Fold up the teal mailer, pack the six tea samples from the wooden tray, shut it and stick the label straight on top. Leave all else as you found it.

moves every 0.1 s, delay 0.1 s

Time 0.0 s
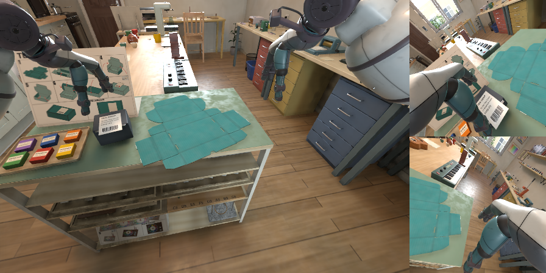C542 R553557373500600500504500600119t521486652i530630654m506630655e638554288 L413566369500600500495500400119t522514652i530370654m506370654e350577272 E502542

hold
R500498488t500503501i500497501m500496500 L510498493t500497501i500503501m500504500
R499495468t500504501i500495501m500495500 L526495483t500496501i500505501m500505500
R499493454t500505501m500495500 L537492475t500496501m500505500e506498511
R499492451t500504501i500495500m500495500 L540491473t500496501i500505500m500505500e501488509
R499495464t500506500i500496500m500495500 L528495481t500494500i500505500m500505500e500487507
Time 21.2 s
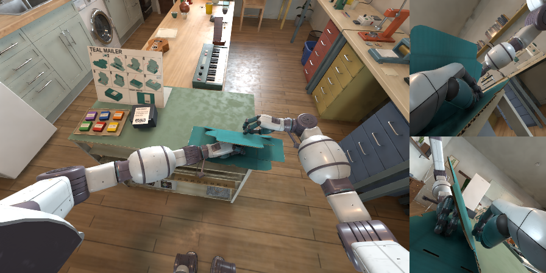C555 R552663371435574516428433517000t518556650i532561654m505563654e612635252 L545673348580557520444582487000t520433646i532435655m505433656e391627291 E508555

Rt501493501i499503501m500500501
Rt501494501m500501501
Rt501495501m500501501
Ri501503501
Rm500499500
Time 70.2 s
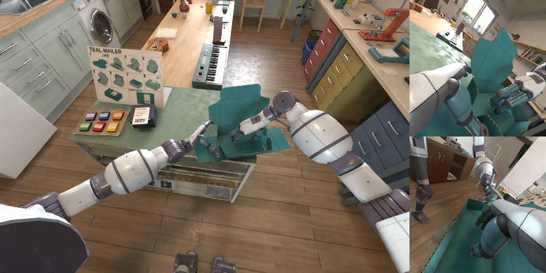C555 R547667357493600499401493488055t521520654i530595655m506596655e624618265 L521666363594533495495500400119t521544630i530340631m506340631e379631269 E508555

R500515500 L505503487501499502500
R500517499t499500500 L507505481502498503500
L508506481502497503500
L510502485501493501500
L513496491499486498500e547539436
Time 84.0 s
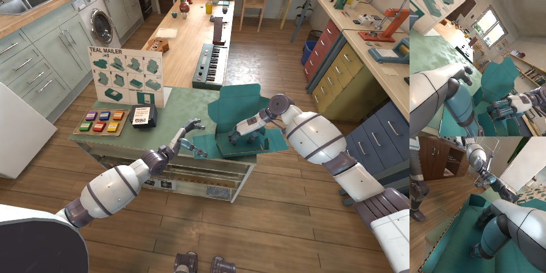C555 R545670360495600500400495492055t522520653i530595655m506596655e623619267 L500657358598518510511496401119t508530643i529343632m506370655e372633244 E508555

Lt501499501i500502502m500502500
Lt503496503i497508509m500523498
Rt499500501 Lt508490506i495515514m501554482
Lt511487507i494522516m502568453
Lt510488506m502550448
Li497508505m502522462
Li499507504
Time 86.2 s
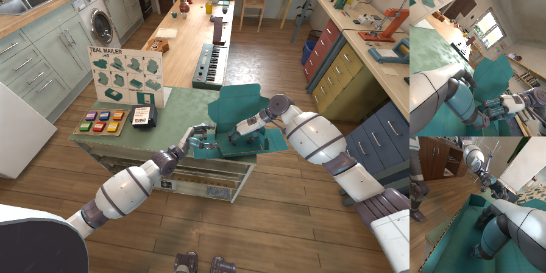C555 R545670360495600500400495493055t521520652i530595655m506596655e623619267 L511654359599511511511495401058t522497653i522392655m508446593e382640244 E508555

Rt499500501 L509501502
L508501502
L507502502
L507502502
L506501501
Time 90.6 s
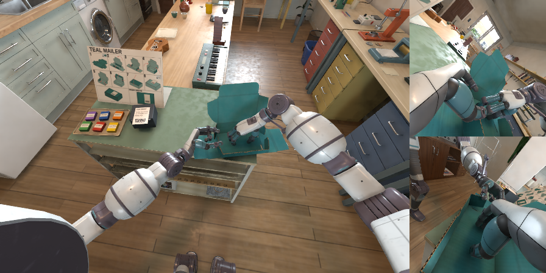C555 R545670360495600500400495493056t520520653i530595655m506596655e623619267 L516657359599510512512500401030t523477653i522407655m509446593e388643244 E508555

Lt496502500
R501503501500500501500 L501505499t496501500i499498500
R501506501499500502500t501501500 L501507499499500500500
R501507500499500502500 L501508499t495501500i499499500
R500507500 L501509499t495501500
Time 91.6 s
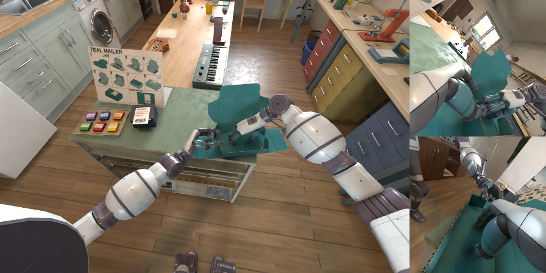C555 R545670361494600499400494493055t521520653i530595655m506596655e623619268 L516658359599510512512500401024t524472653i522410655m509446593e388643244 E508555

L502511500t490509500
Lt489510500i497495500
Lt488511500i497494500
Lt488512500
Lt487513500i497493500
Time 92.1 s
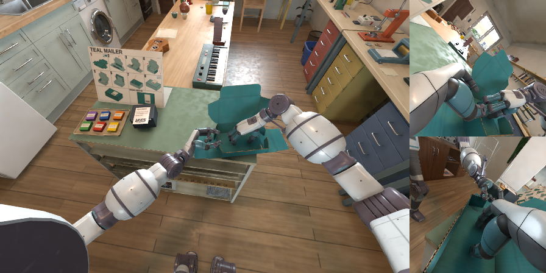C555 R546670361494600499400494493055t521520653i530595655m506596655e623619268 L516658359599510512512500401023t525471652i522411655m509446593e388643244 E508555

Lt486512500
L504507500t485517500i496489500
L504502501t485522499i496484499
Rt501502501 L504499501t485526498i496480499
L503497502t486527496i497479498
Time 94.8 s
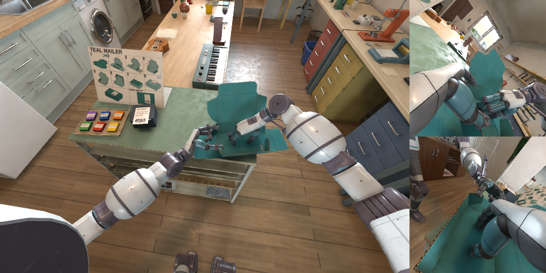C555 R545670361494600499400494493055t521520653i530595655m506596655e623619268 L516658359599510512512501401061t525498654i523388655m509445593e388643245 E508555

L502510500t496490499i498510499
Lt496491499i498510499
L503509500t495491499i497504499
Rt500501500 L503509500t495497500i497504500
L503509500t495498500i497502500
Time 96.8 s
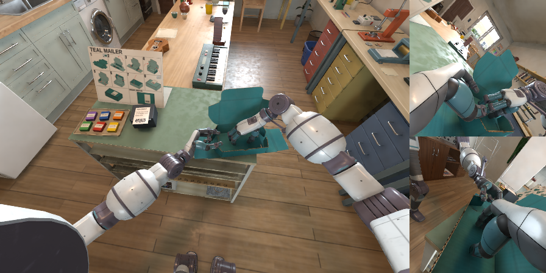C555 R545670361494600499400494493055t521521654i530595655m506596655e623619268 L517659359599510512512501401024t525474653i523413654m509446587e388644245 E508555

L502505501t496503500
L500498501m500500503
Rt501501501 L496490501
L485489499t498502500
L475492497500501500500
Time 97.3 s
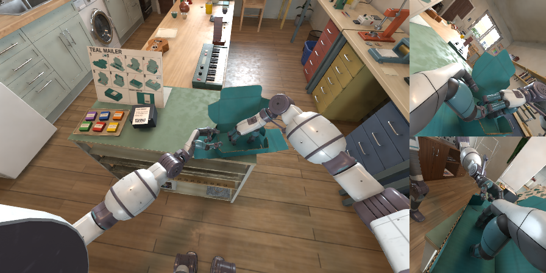C555 R545670361494600499400494493055t522521653i530595655m506596655e622619267 L516657358599511511511500401029t522476653i522408654m509446591e387643243 E508555

Rt499500501 L472500497500506506500t500502500i500499500m500499502
L473505498500511511500
L477508500499512513500
L483509500499511512500
Rt499500500 L488508499500510511500
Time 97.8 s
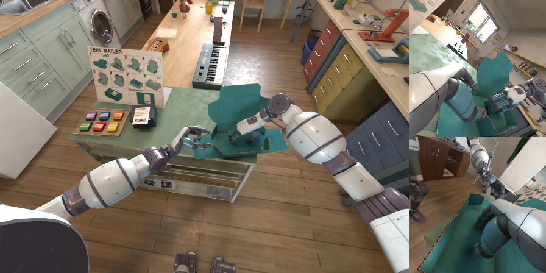C555 R545670361494600499400494493055t522521654i530595655m506596655e623619267 L503657356597523500500501400032t521478653i522406654m509445592e366624257 E508555

L489507499500510511500
L492505500
L496503501499503503500
L500503499
Rt498500500
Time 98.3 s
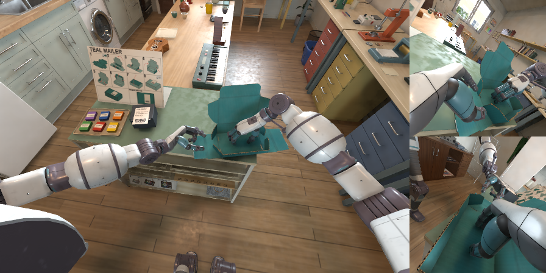C555 R545670361494600499400494493055t522521654i530595655m506596655e623619267 L497661355592537488487499401032t521478653i522406654m509445593e356606273 E508555

Li500499500
Lt500503500i500495501m500500503
Lt500513502i502486502m499498521
Lt500523501i504473501m497475549
Lt501526500i505472499m497436556
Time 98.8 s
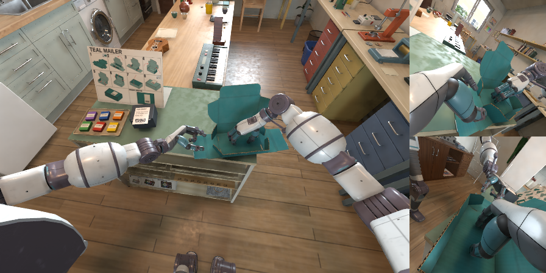C555 R545670361494600499400494493055t522521653i530595655m506596655e622619267 L497661355592537487487499401039t521482654i522400655m509446598e356605275 E508555

Rt499499499 Lt501519498i507482498m498436539
Lt500515497i505490498m500455513
Lm500479500
Rt498499500 Lm500488500
hold
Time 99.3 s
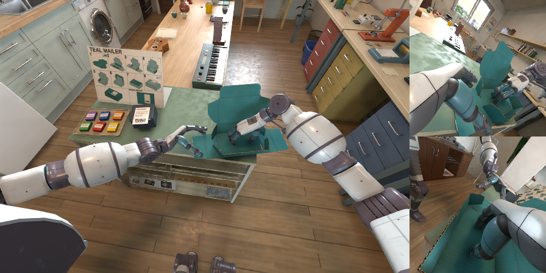C555 R545670361494600499400494493055t522520652i530595655m506596655e622619267 L497661355592537487487499401118t522513652i530371654m506378654e356605274 E508555

Rt498500501 Li501492497m500494500
Li502496498m501490498
Li503496498m501490498
Li503496498m501490497
R500507500500499502500 Li502493497m500490497
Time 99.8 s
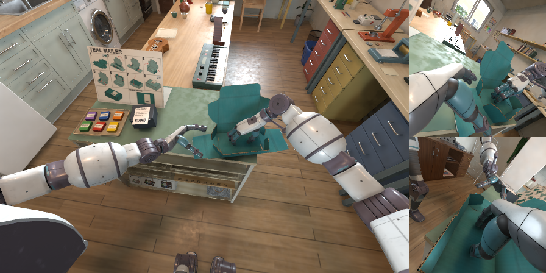C555 R545670361494600499400494493055t521520653i530595655m506596655e622619267 L497661355592537487487499401119t521514652i532366652m506363653e356605275 E508555

Li501492497m500490497
Li501493496m500490496
Rt498500501 Lm500490496
Li500496498m500490496
Li500496498m500490495
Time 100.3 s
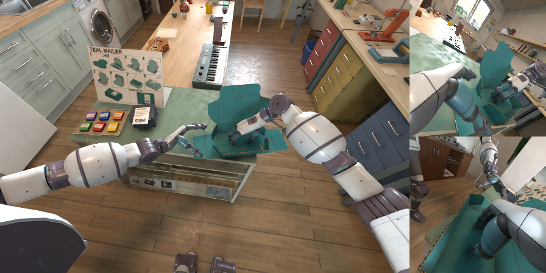C555 R545670361494600499400494492055t521520653i530595655m506596655e622619267 L497661355592537487487499401119t521514652i534358649m506348648e356605275 E508555

Lm500491495
Li500496498m500491495
Rt498499500 Li500496498m500493496
Li499496497m500502502
Li501496497m500503503
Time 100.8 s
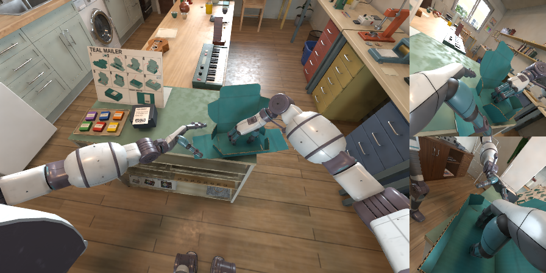C555 R545670361494600499400494492055t521521654i530595655m506596655e622619267 L497661355592537487487499401119t521514652i534353646m506333641e356605275 E508555

hold
Li502495496m500500501
Li501494496m500499500
Li501493495m500498500
Li501492494
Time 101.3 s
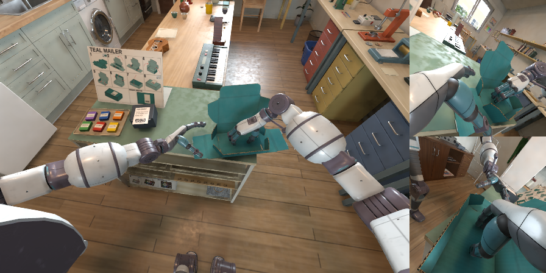C555 R545670361494600499400494492055t521521654i530595655m506596655e622619267 L497661355592537487487499401119t521514652i535346641m506336644e356605275 E508555

Rt498499499 Li501493495m500498499
Li501493494m500497499
Li500494495
Li500495495m500498499
Li500494494m500498499
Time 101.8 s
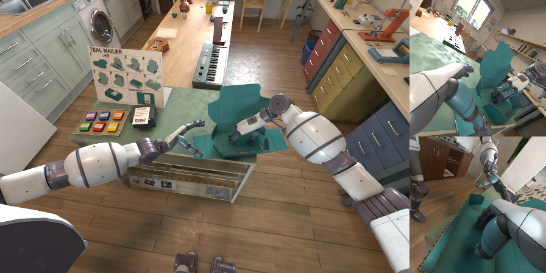C555 R545670361494600499400494492055t521520653i530595655m506596655e622619267 L497661355592537487487499401119t521514652i537335632m506331643e356605275 E508555

Li501494494
Rt498500501 L501502501t500499500i501494494m500499500
L509509504500502498500i501494493
L518518506499506496500i500495494e515496533
L525518508499506496500e520501534
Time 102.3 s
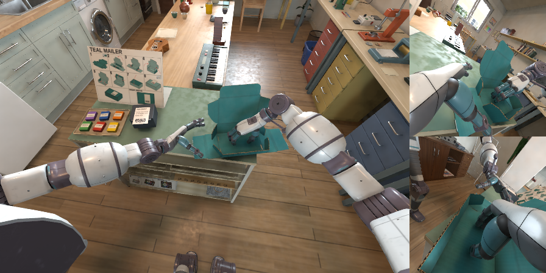C555 R545670361494600499400494492055t521520653i530595655m506596655e623619268 L499662356592536486485500401119t521514651i537326623m506330642e357605277 E508555

L530512507i500498498e522511521
L532506503e521519508
L530502501e519523499
L523501495500498500500e515528484
R500507500 L515501487500496500500
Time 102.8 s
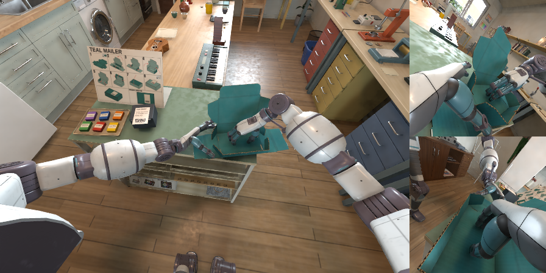C555 R545670361494600499400494492055t521521653i530595655m506596655e622619267 L514667357593532481480499402119t521514651i537322619m506330642e368611287 E508555

L511501485500493500500
L510501490500491500500i501501501
L510501495500489500500i502502502
L510501497501489500500i501501501m499502501e532542445
L510502499500488500500m500503501e538539446
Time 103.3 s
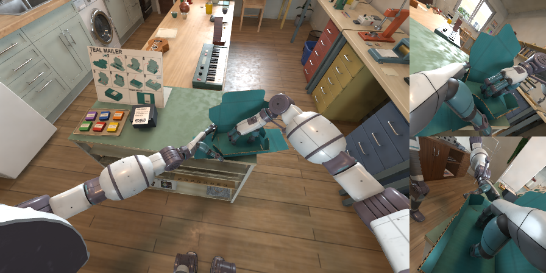C555 R545670361494600499400494492055t521520653i530595655m506596655e623619267 L521667353594532493492499400119t522514652i537323620m506328641e377632264 E508555

L510501501500488500500m499504502e541535450
L506502501500492500500i499500500m500505503e529522467
Li499499499m500502502
Lm501500501
Rt500503500 Lm501500501
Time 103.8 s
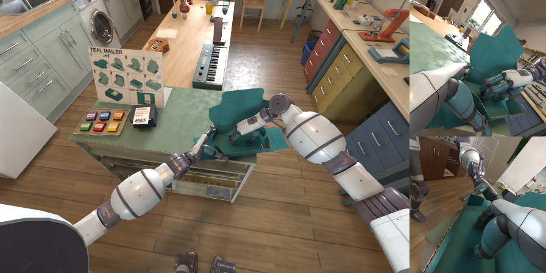C555 R546670361494600500400494492058t520518653i530595655m506596655e622619268 L524667353595532506507499400119t521516651i537323620m505332643e390644247 E508555

Rt499504500 Lm501499500
Rt499505500 Lm501498499
hold
Rt500506500 Lt503495502m500499498
Lt502503499
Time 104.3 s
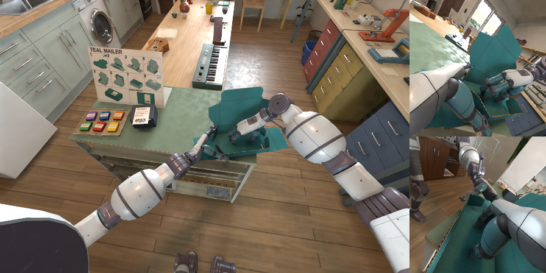C555 R546670361494600499400494492057t521518653i530595655m506596655e623619267 L524668353594532506507499400119t521516651i537323619m507329642e390644246 E508555

Lm499499498
Rt500506499 Lt501503499m499501500
Rt500507499 Lm500501501
Li501501501
Lt501500500
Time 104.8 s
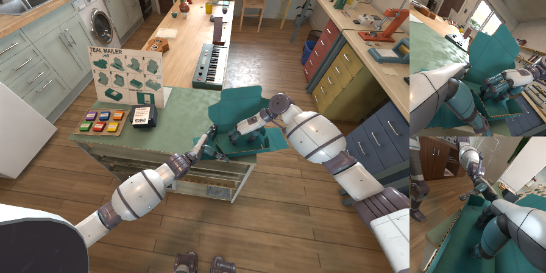C555 R546670361495600499400495492056t521519653i530595655m506596655e622619267 L524668353594532507507499400119t522520649i537322619m506329640e391645246 E508555

Rt500507500 Lt501501500i502501502m500501502
Li502501502m500502503
Lt500501500m500503503
Rt500508500 Lt499501500i501499499m500504503
hold
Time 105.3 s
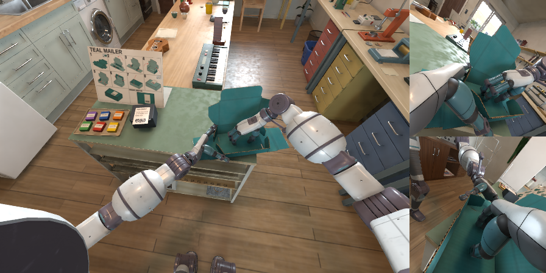C555 R546670361495600499400495492056t521519653i530595655m506596655e623619267 L524668354594532508508499400119t522521649i538323620m506330643e391645245 E508555

Li499497497m500498498
Rt501508499 Li498497497m500497497
Li498497497m500505503
Rt501508499 Li499498496m500509506
Lt500499500i501500500
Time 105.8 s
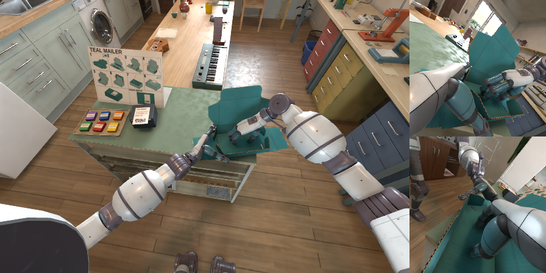C555 R546670361495600500400495492055t521520653i530595655m506596655e622619267 L524668353594532507508499400119t521522649i537319615m506329642e391645245 E508555

Lt500498501i501499499
Rt500508500 Lt501496502
Li501498497m500503502
Lt502498501i501501501
Lt501499500i500502502
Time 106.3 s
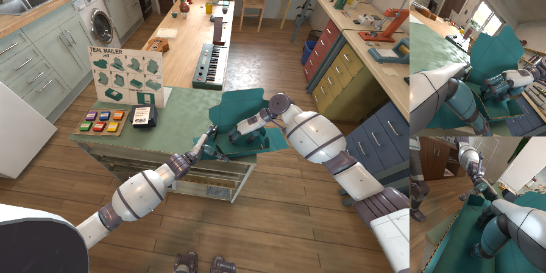C555 R546670361494600499400494492054t521522653i530595655m506596655e622619267 L524668354594532508508500400119t521520650i538318614m506333644e391645245 E508555

hold
Rt501505499
hold
Rt501504500
Rt501503500
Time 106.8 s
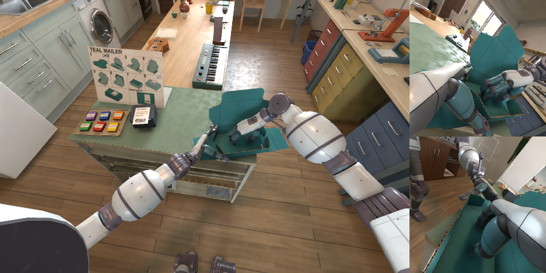C555 R546671361494600499400494492052t521523653i530595655m506596655e622619267 L524668354594532508508500400119t522521649i538320616m506333644e391645245 E508555

Rt501502500 Lt500501500i500502503m500492494
Lt500501500
Rt501501500 Li500502503m501492494
Lt500499500m501492493
Rt501500501 Li500501500m500494495
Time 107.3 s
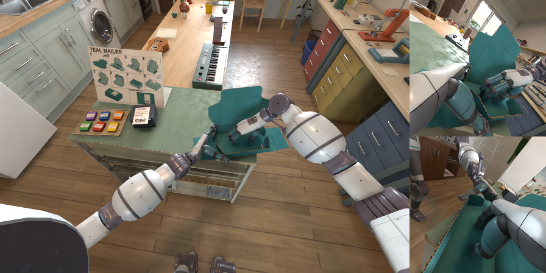C555 R545670361494600499401494492052t521523653i530595655m506596655e622619267 L524668353594532507508499400119t522522649i537322619m506325638e391645245 E508555

Li501499498m500496497
Rt501500501
Rt501499500 Li501499499m500499500
Rt501499500 Li500501501m500498499
Li500503504
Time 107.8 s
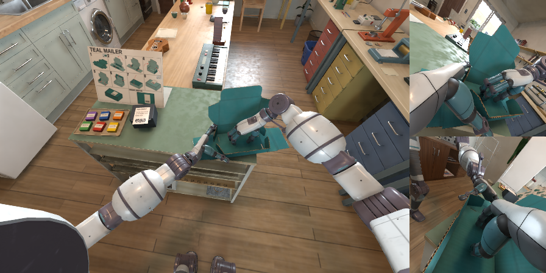C555 R545670361494600500401494492053t521522653i530595655m506596655e622619267 L524668353594532507508499400119t522522649i538321617m506319634e391645245 E508555

Lm500497498
Rt501498501 Lm500497498
Li500502503m500498498
L501500500
Rt501498500 L501500497i500501502
L502499494i500499499
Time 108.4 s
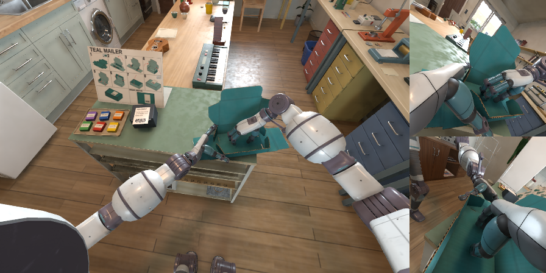C555 R545670361494600500401494492054t521522653i530595655m506596655e622619267 L524667353594532507508499400119t522521649i537323620m506315631e392645245 E508555

Rt501497500 L503498493i500498497
L503498494i500498497
L502499497i502498497
Li503497497
L501501500i505498497
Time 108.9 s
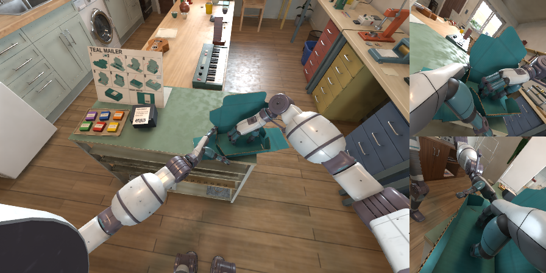C555 R545670361494600500401494492054t521521653i530595655m506596655e622619267 L525667350594532508508499400119t522520649i536321618m506315631e392646241 E508555

Li506498497
Rt501497501 Li506498497
Lt496490504
Lt495497501i503498497
Rt501496501 Lt494499500i500498496
